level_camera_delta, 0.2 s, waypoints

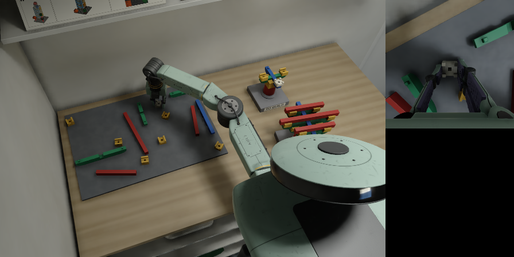R -142 1219 1016, 1 99 12, 100 0 -7, 31. Base. Camera 1250, 1 81 58, 100 -1 0

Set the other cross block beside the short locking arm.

R506486501500500500469
